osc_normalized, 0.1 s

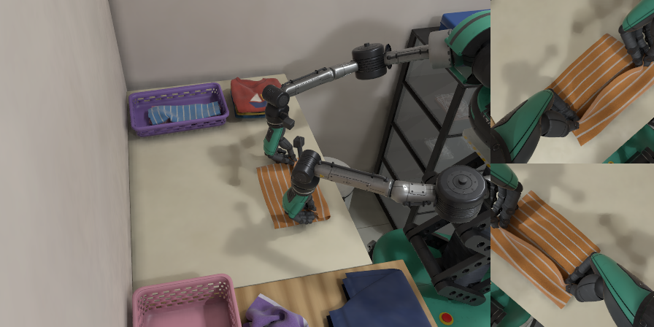R 571 -206 784, -65 8 -76, 76 16 -63, 0, tips 14 42 124, 21 50 126, 3 48 126, -13 47 122, -27 49 109. L 575 -9 789, -63 -6 -78, -77 18 61, 0, tips 14 -41 125, 20 -50 125, 3 -50 126, -13 -47 122, -27 -49 110. Base. Camera 918 780 1772, -14 -70 -69, -98 20 0

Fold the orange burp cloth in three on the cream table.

[0.006, -0.002, -0.001, 0.010, -0.101, 0.003, 1.00, -0.005, -0.082, 0.019, 0.003, 0.069, 0.012, 0.000, 0.064, 0.013, 0.000, 0.041, 0.000, 0.000, 0.033, 0.000, 0.007, -0.004, -0.008, -0.014, -0.103, 0.001, 1.00, -0.006, 0.080, 0.018, 0.002, -0.060, 0.008, 0.002, -0.054, 0.006, 0.000, -0.041, 0.000, 0.000, -0.034, 0.000, 0.000, 0.000, 0.000]
